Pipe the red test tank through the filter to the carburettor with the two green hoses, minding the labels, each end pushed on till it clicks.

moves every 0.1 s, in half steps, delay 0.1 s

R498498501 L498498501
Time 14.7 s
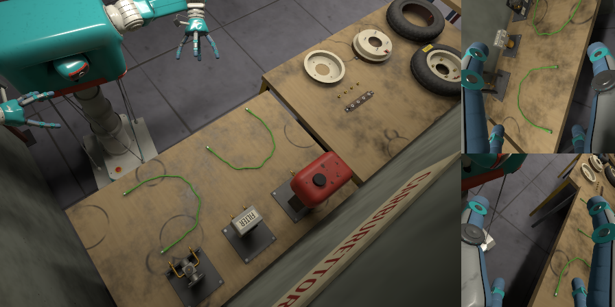C565 R369711384562556555562508422126t500427623i572500623m500572623r428500623e300743360 L491705445506560421400509499126t500573623i573500623m500427623r427500623e481719542

B500500506
B500500520
R501498502 L500498503 B500500539
B500501553
L502498503 B500502558
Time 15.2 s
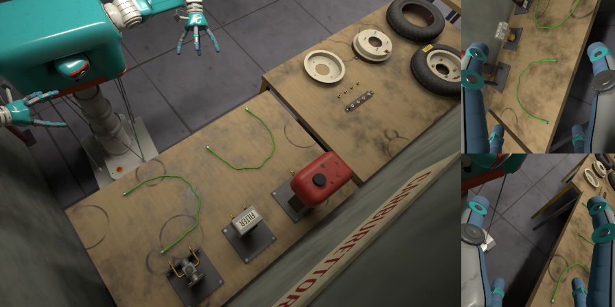C565 R375711385557556561569508428126t500427623i572500623m500572623r428500623e309743355 L491705457514560421401509490126t500573623i573500623m500427623r427500623e473720553

R502498499 B500503555
B500504544
B500506524
L501498497 B504507509
R499498498 L500498496 B513507502
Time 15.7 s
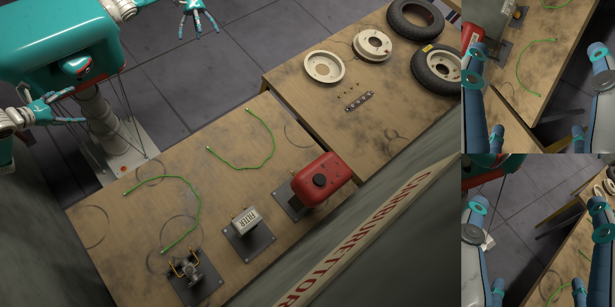C565 R386711387548556568578508438126t500427623i572500623m500572623r428500623e324743348 L491705474524560424403509477126t500573623i573500623m500427623r427500623e460720566

B524507495
B535506485
B545505481
B554504481
B560503481
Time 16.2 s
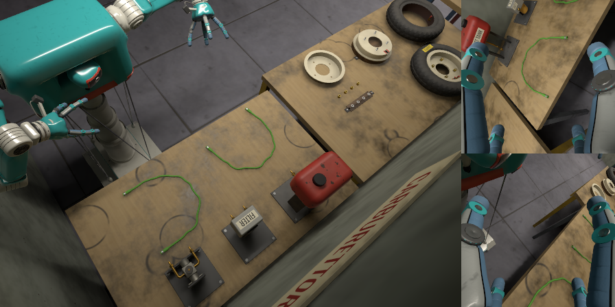C565 R399711374546556569580508440126t500427623i572500623m500572623r428500623e336743336 L502705464526560425404509474126t500573623i573500623m500427623r427500623e467719558

B564502481
B565501481
R498498501 B563500482
B560499484
B552499487
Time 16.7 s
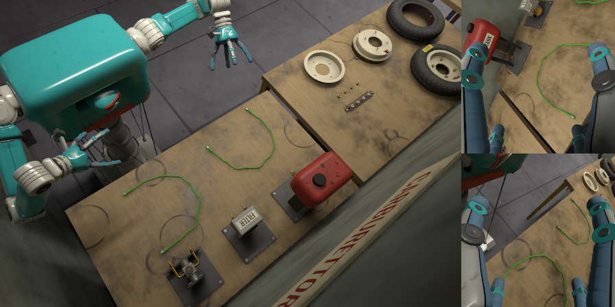C565 R422712345547556568579508439126t500427623i572500623m500572623r428500623e360743306 L526705433525561424403509476126t500573623i573500623m500427623r427500623e494719526

B544498489
B534498491
B522498493
hold
hold
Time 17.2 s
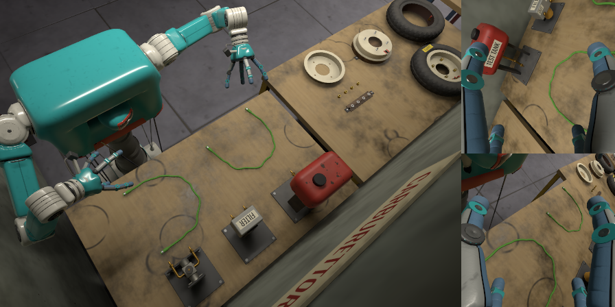C565 R430712332548556567578508437126t500427623i572500623m500572623r428500623e367743295 L536705418523561424403509478126t500573623i573500623m500427623r427500623e505719512

hold
L500498500
hold
hold
hold
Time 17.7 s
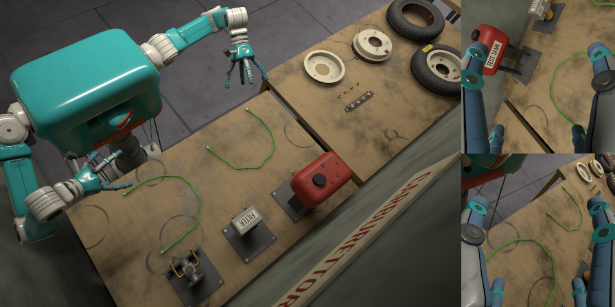C565 R430711333549556567577508437126t500427623i572500623m500572623r428500623e367743295 L536705419523560424403509478126t500573623i573500623m500427623r427500623e506719512

hold
hold
B500500500
Le505510493
Le512520485
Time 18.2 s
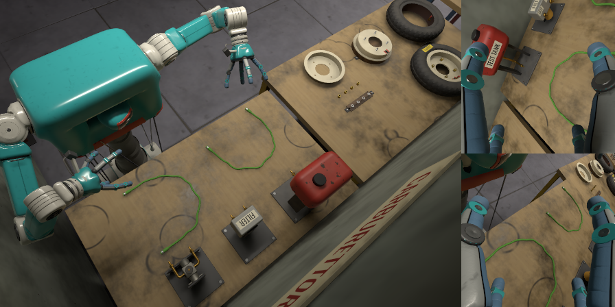C565 R429711333549556567577508437126t500427623i572500623m500572623r428500623e367743295 L536705419523560424403509478126t500573623i573500623m500427623r427500623e506719512

Le515526481
L501498502500502500500t500494500i494500500m500506500r506500500e513520482
L503500501504508500500t500488500i488500500m500512500r512500500e511506490
L504502500509516500500t500489500i489500500m500511500r511500500
L509504500512524501500t500491500i489500500m500511500r511500500
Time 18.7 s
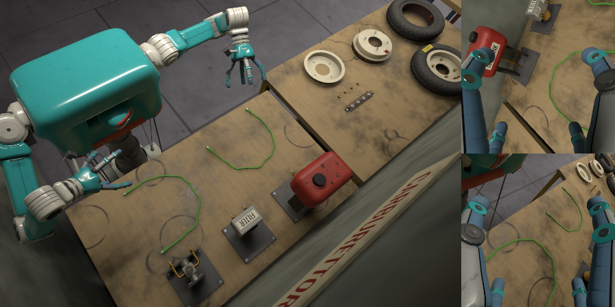C565 R429711333549556567577508437126t500427623i572500623m500572623r428500623e367743295 L536705419520562424402510482114t500564623i564500624m500436624r436500624e509724508

L511508499514530502500t500494500i489500500m500511500r511500500
L511512499514534502500t500495500i489500500m500511500r511500500
L509516500516534501500t500495500i489500500m500511500r511500500
L510520502516534501500t500494500i489500500m500511500r511500500
L510522502516534501500t500492500i489500500m500511500r511500500
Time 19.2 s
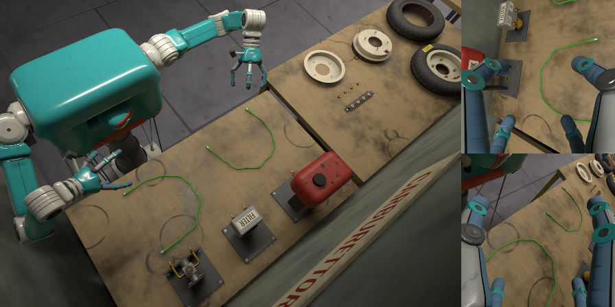C565 R429711333549556567577508437126t500427623i572500623m500572623r428500623e367743295 L539709419498572431401509512088t500554624i548500624m500452624r452500624e513718505

L508522503516534501500t500492500i488500500m500512500r512500500
L508524503516534501500t500491500i488500500m500512500r512500500
L508526503516536501500t500492500i488500500m500512500r512500500
L507528505516536501500t500489500i487500500m500513500r513500500
L508532507516534501500t500488500i494500500m500506500r506500500
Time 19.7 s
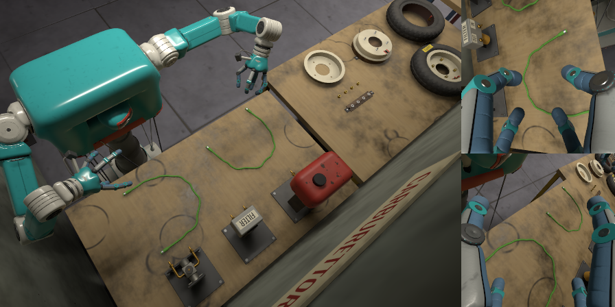C565 R429711333549556567577508437126t500427623i572500623m500572623r428500623e367743295 L541718420475582449412503548054t500539624i529500624m500471624r471500624e519709500

L508532507515534499500t500487499i494500499m500506499r506500499
L509534509516536501500
L510534511514536502500t500490496i481500493m500519493r519500493
L510536511514534502500t500496500i498500500m500502500r502500500
L509538513516534501500t500493498i490500496m500510496r510500496
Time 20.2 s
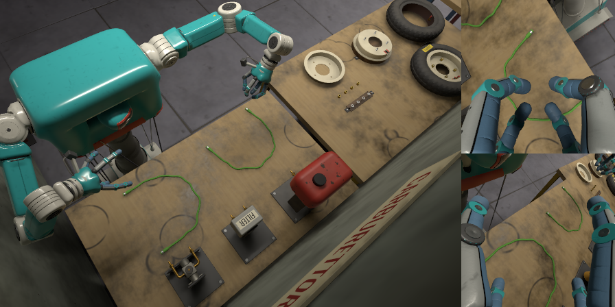C565 R429711333549556567577508437126t500427623i572500623m500572623r428500623e367743295 L543727422461587469430494571026t500524621i516500621m500484621r484500621e522702496

L510540515517534502500t500503502i507500503m500493503r493500503
L511540517515532503500t500501501
L513542520515532503500
L514546522515532503500
L514550522516534505500e525542469
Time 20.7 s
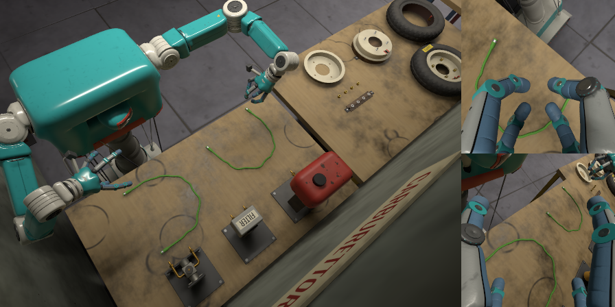C565 R429711333549556567577508437126t500427623i572500623m500572623r428500623e367743295 L546740428453588498458479589032t500523623i522500623m500478623r478500623e528696487

L515554524516534505500i501500500m500499500r499500500e522532468
L514554527516534505500e518524470
L515560528517534507500e515522472
Re497500499 L517574532517532507500e516522469
L516588535517532507500e516522469
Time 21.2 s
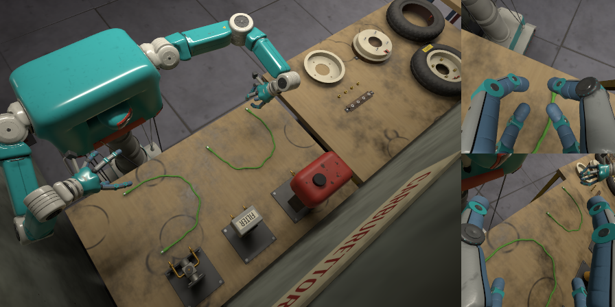C565 R429711333549556567577508437126t500427623i572500623m500572623r428500623e367743295 L550754435451584525487465593032t500523623i523500623m500477623r477500623e532702480

L512586528514526506500e512526471
L507576517509518504500e509526475
L503556510505510502500e505520484
L500538504e503512489
L499520503e501510497
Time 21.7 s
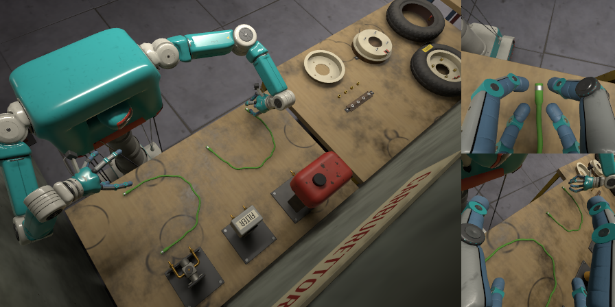C565 R429712333549556567577508437126t500427623i572500623m500572623r428500623e367743295 L553775441453578541505456590032t500523623i523500623m500477623r477500623e535709473

L500508500
hold
hold
hold
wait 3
L497496504
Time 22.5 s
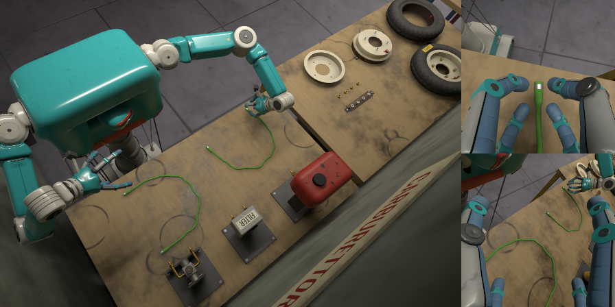C565 R429711333549556567577508437126t500427623i572500623m500572623r428500623e367743294 L553776441454579541504456590032t500523623i523500623m500477623r477500623e535710473

hold
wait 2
L500500500
L500504500
L498508501
L499510503498500501500
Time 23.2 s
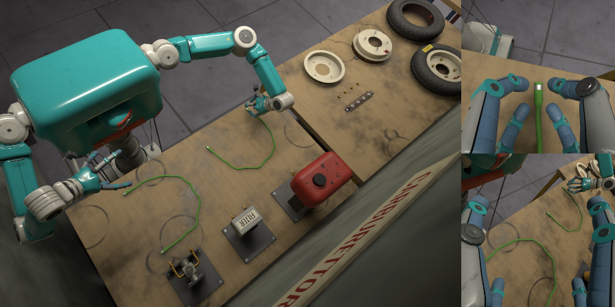C565 R429711333549556567577508437126t500427623i572500623m500572623r428500623e367743294 L553776441454579541504456590032t500523623i523500623m500477623r477500623e535710473

L501510502
L500510500
L498510501499500498500
L499508503
L501508502
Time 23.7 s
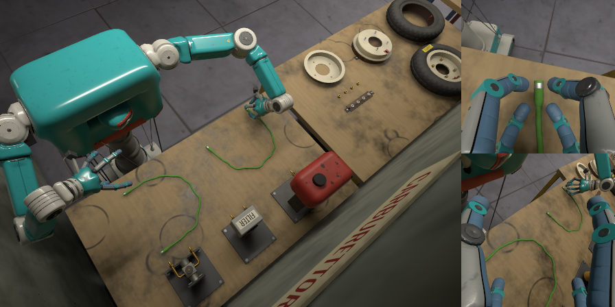C565 R429711333549556567577508437126t500427623i572500623m500572623r428500623e367743294 L553780441453579540505457590032t500523623i523500623m500477623r477500623e535712472

L500508500
L498510501
L498510501
L498510501
L500508500
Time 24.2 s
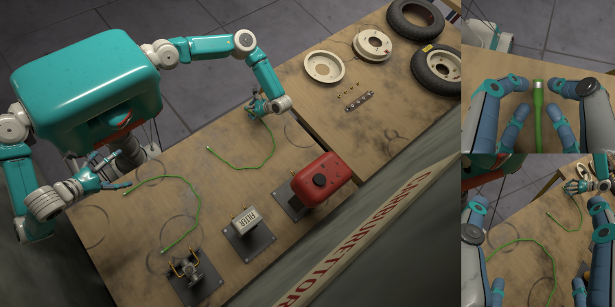C565 R429711333549556567577508437126t500427623i572500623m500572623r428500623e367743294 L553783441454579540504457590032t500523623i523500623m500477623r477500623e535714472

L500508500
L498496501
hold
hold
hold
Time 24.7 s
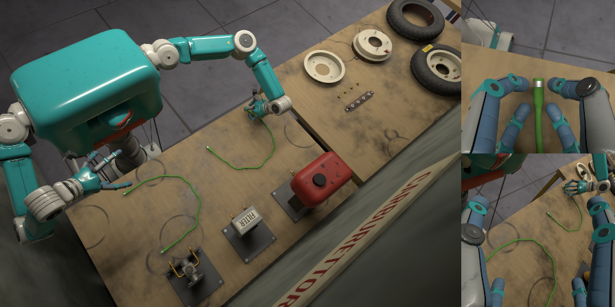C565 R430711333549556567577508437126t500427623i572500623m500572623r428500623e367743294 L553784441454579540504457590032t500523623i523500623m500478623r478500623e535714472

hold
hold
L501500502t500496500i495500500m500505500r505500500
L500502500t500492500i490500500m500509500r509500500
L498504501i493500500m500506500r506500500
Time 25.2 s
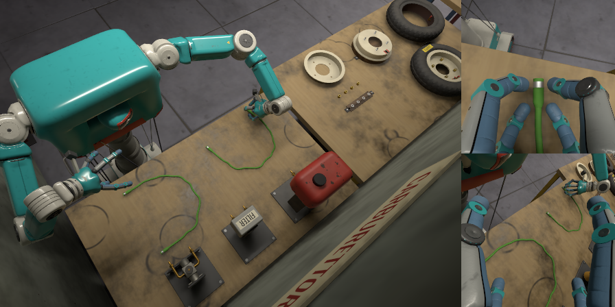C565 R429711333549556567577508437126t500427623i572500623m500572623r428500623e367743294 L553784441454579540504457590030t500522623i522500623m500478623r479500623e535714472

L499504503t500493497i488500494m500512495r512500495
L499504503t500483490i475500483m500525484r525500484
Lt500474482i465500470m500536469r536500469
L498502501t500476482i467500469m500539463r539500463
Lt500485488i472500476m500536468r536500468
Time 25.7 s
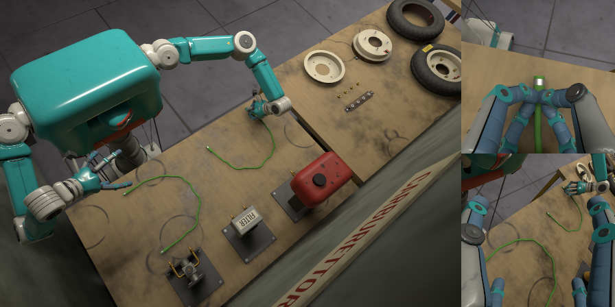C565 R429711333549556567577508437126t500427623i572500623m500572623r428500623e367743294 L553785441454579540504457590004t500505616i506500617m500488621r487500621e535714471

L499502503t500488492i476500482m500531475r532500475
Lt500492495i480500487m500527480r528500480
L499502503t500494497i483500490m500525483r525500483
Lt500493496i482500489m500526482r526500482
Lt500492494i480500487m500527480r528500480
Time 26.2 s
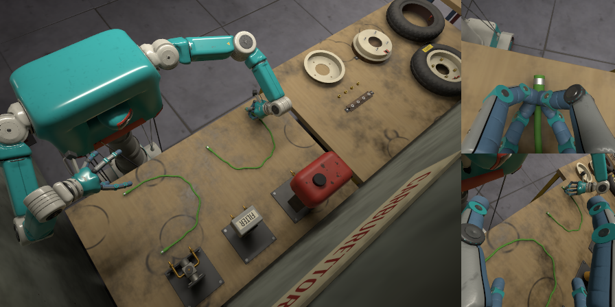C565 R429711333549556567577508437126t500427623i572500623m500572623r428500623e367743294 L553785441454579540504457590004t500505617i506500617m500488622r488500622e535715471

Lt500490494i479500486m500529479r529500479
Lt500490493i478500485m500530478r530500478
Lt500492495i482500489m500526482r526500482
Lt500494496i484500491m500524484r524500484
Lt500493496i483500490m500525483r525500483
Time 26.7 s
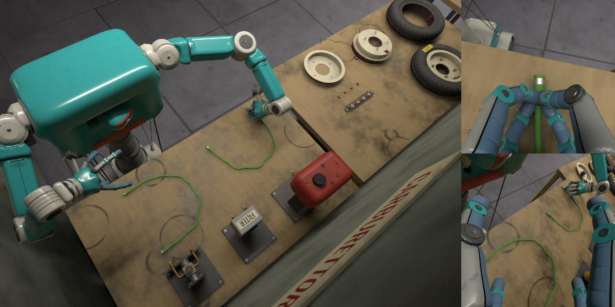C565 R429711333549556567577508437126t500427623i572500623m500572623r428500623e367743294 L553785441454579540504457590003t500505617i506500618m500488622r488500622e535715471

Lt500492495i482500489m500526482r526500482
Li481500488m500527481r527500481
Lt500490494i480500487m500528480r528500480
Lt500490493i479500485m500529478r529500478
Li479500486m500528479r529500479
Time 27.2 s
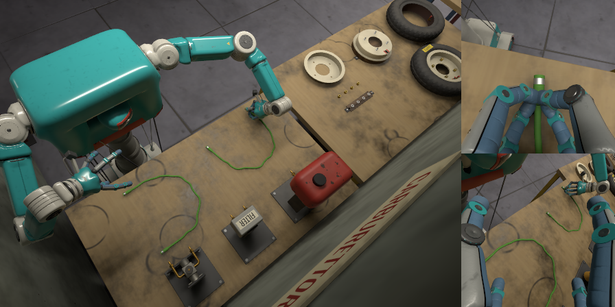C565 R429711333549556567577508437126t500427623i572500623m500572623r428500623e367743294 L553784441454579540504457590004t500505618i506500618m500488622r488500622e535715471

Lt500494496i484500491m500523485r524500485
Lt500498499i490500496m500518490r518500490
Lt500500501i493500498m500514492r514500492
Lt500499500m500515492r515500492
Lt500500501i495500499m500512494r512500494
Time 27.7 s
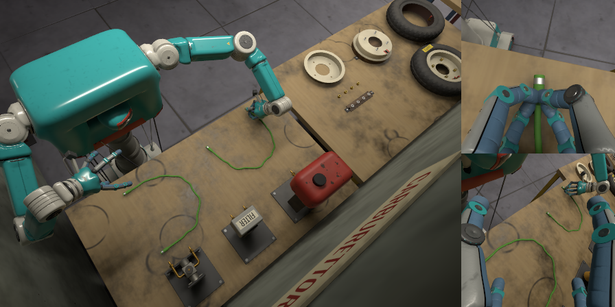C565 R429711333549556567577508437126t500427623i572500623m500572623r428500623e367743294 L553784441454579540504457590006t500507619i506500619m500487623r487500623e535715471

L501498502t500502501i498500501m500509496r509500496
hold
Lt500499500i496500499m500511495r511500495
Lt500498499i494500497m500513494r513500494
L500498500500500500500t500497498i493500496m500514493r514500493
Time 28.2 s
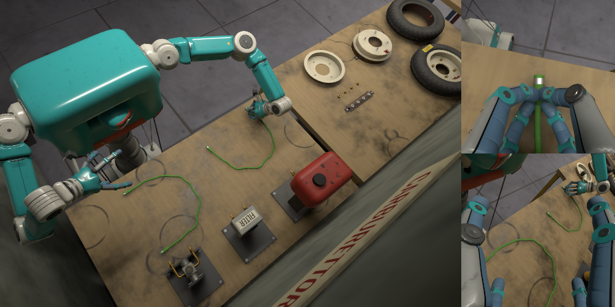C565 R429711333549556567577508437126t500427623i572500623m500572623r428500623e367743294 L553784441454579540504457590008t500509621i507500620m500487623r487500623e535715471

Lt500496498i491500496m500516492r516500492
Lt500496498i490500495m500517491r517500491
Lt500495498i489500494m500518490r518500490
Lt500494497i488500493m500519489r519500489
L499500503t500497498i491500494m500516491r516500491
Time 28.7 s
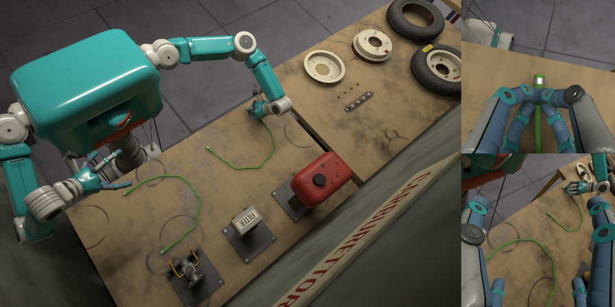C565 R429711333549556567577508437126t500427623i572500623m500572623r428500623e367743294 L553784441453579540504457590006t500507620i507500621m500487624r487500624e535715471

L497504504t500505501i501500499m500505496r505500496
Lt500514503i513500502m500494499r494500499
Lt500515503i516500503m500490500r491500500
Li514500503m500490501r490500501
Lm500489501r489500501
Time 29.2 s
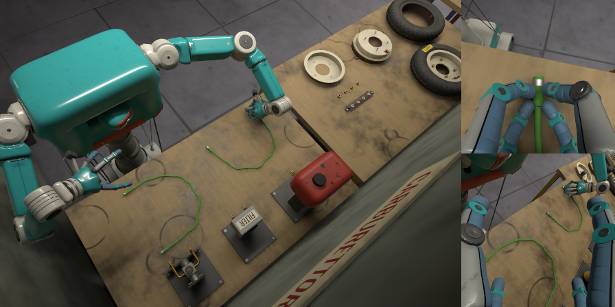C565 R429711333549556567577508437126t500427623i572500623m500572623r428500623e367743294 L553785441453579540504457590020t500518623i516500622m500485622r485500622e535715471

Li503500500m500489502r489500502
Lm500489502r489500502
Lm500489503r489500503
Lr489500503
Lm500489504r489500504
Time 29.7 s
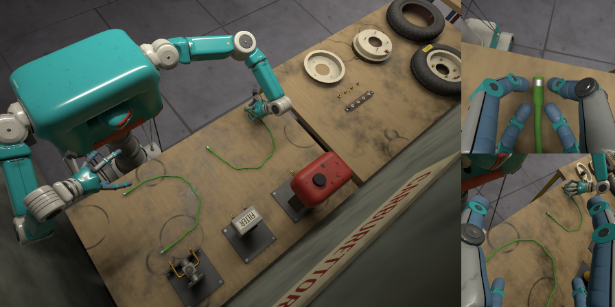C565 R429711333549556567577508437126t500427623i572500623m500572623r428500623e367743294 L553784441454579540504457590029t500523623i523500623m500480621r480500621e535714471

Lr489500504
L499492503500502500500m500489504r489500504
L499476503m500489504r489500504
L499466503
L498466501m500502500r502500500
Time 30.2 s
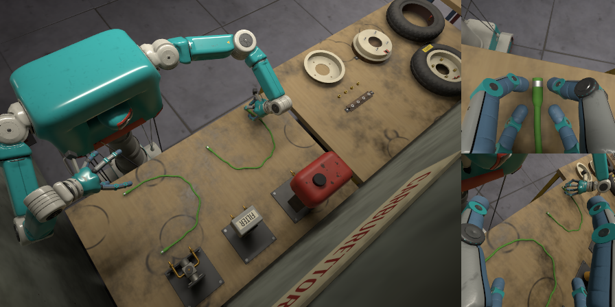C565 R430711333549556567577508437126t500427623i572500623m500572623r428500623e367743294 L553782441454579540505457590038t500523623i523500623m500471625r471500625e535713472

L498474501m500507498r507500498
L499484503m500508498r508500498
hold
hold
hold
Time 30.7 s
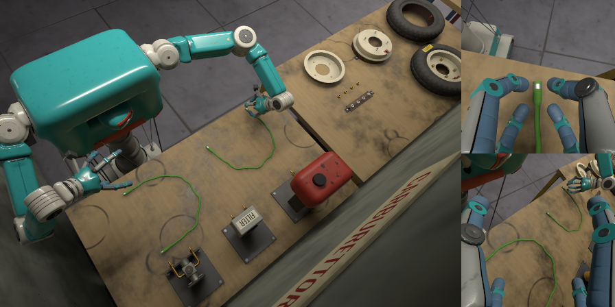C565 R429711333549556567577508437126t500427623i572500623m500572623r428500623e367743294 L553777441454579540505457590033t500523623i523500623m500476624r476500623e535710473

L500500500
L500504500
L498508501
L498508501
L497508499
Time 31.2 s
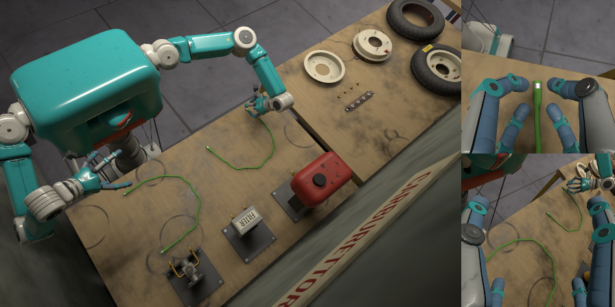C565 R429711333549556567577508437126t500427623i572500623m500572623r428500623e367743294 L553778441454579541505457590032t500523623i523500623m500477623r477500623e535711473

L497508499502500499500
L498508501
L498508501
L498508501
L498508501
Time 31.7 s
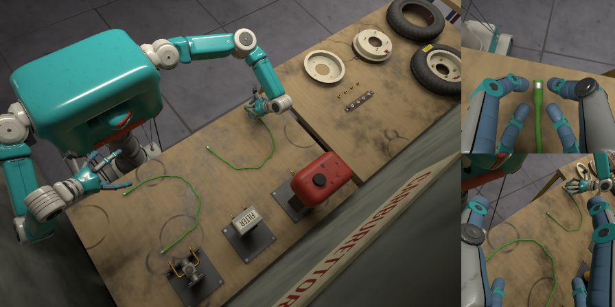C565 R429711333549556567577508437126t500427623i572500623m500572623r428500623e367743294 L552781441454579541505456590032t500523623i523500623m500477623r477500623e535712472

L500508500
L501508502
L499508503
L498508501
L498498501
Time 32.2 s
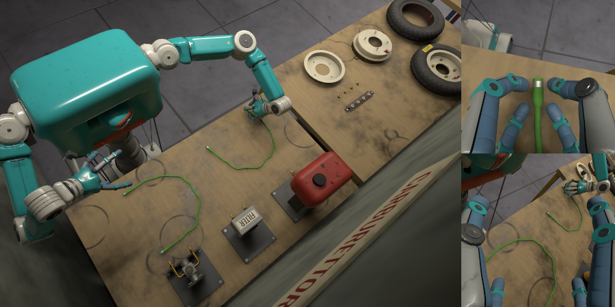C565 R429711333549556567577508437126t500427623i572500623m500572623r428500623e367743294 L553783441454579541505456590032t500523623i523500623m500478623r477500623e535714472

hold
L499496503
hold
hold
hold
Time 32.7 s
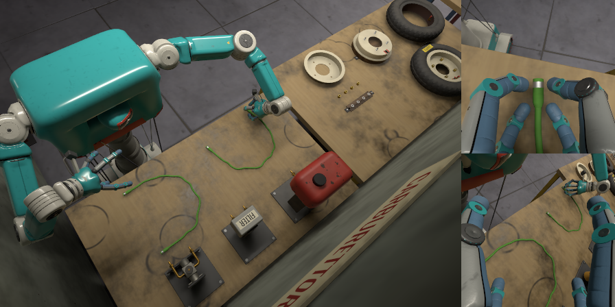C565 R429711333549556567577508437126t500427623i572500623m500572623r428500623e367743294 L552783441454579541505456590031t500523623i523500623m500478623r478500623e535714472

L500500500t500497500i498500500m500503500r502500500
L500502500t500491500i492500500m500509500r509500500
L498504501t500495498i495500498m500505498r505500498
L498504501t500488494i482500492m500518491r518500491
L498502501t500479487i470500481m500530480r530500480
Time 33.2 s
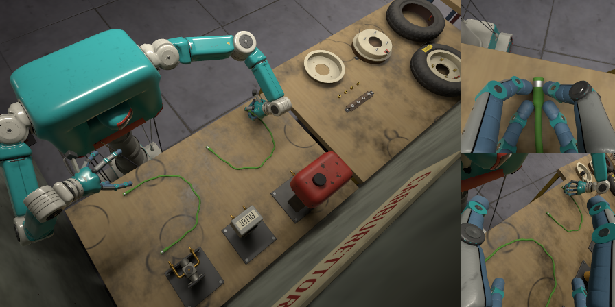C565 R429711333549556567577508437126t500427623i572500623m500572623r428500623e367743294 L552784441454579541505456590018t500516622i517500622m500484622r484500622e535714472

L498502501t500473480i464500469m500538467r538500467
Lt500480484i471500473m500537465r537500465
Lt500484488i474500478m500535469r535500469
L501502502m500535468r535500468
Lt500484488i473500478m500536467r536500467
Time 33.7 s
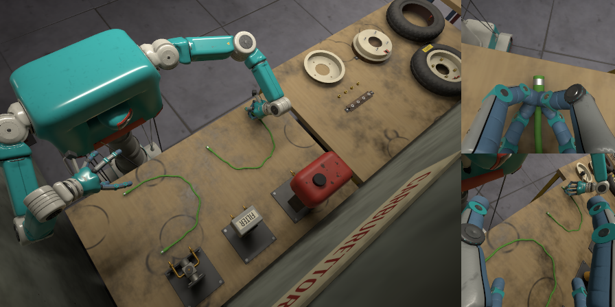C565 R429711333549556567577508437126t500427623i572500623m500572623r428500623e367743294 L552785441454579541505456590002t500504616i506500616m500488621r488500621e535715471

Lt500483486i472500476m500536465r537500465
Li472500475m500537464r537500464
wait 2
L488482502
L477464503500498500500
L475458504500486500500t500483486
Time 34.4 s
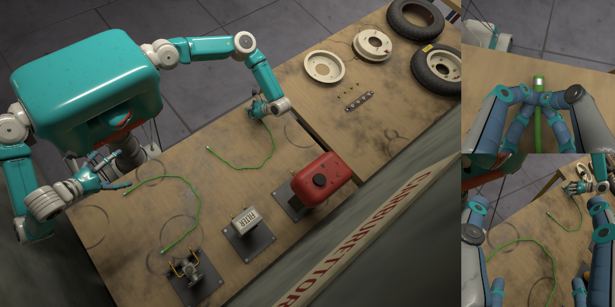C565 R430711333549556567577508437126t500427623i572500623m500572623r428500623e367743294 L551782441454578541505456590002t500504616i506500616m500488621r488500621e534712473

L476460501498472501500
L478464500498464501500i472500475r535500465
L477468499500462500500t500487491i477500482m500531473r531500473
L476470497500460500500t500490494i481500487m500526479r526500479
L477472494500460500500
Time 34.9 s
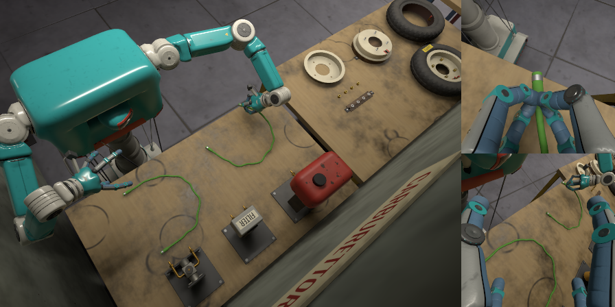C565 R430711333549556567577508437126t500427623i572500623m500572623r428500623e367743294 L545774441445579529483456588000t500504616i505500616m500491621r490500621e532706479

L477476491500462500500t500491494i482500488m500525480r525500480
L478478489498462501500t500493496i486500492m500521485r521500485
L477480487498462501500t500497499i491500496m500515490r516500490
L477482487500462500500t500500501i497500500m500510495r510500495
L479486486500462500500t500504503i502500503m500504498r505500498
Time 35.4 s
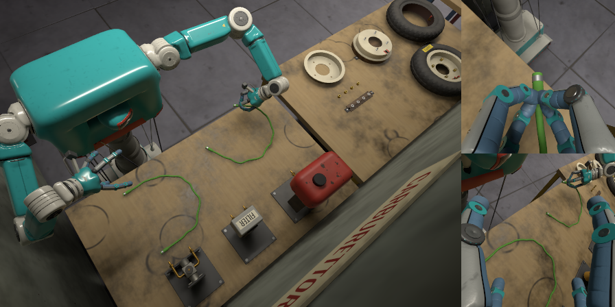C565 R429711333549556567577508437126t500427623i572500623m500572623r428500623e367743294 L539768437438579507453456577002t500505618i506500617m500490621r490500621e529697485

L480486483500462500500t500502501i500500501m500505497
L478488480498462501500m500507497r507500497
L480490479498460501500t500498499i497500498m500510495r510500495
L481490476500462500500t500497499i495500498m500512494r512500494
L480492474500462500500i494500497m500513493r513500493
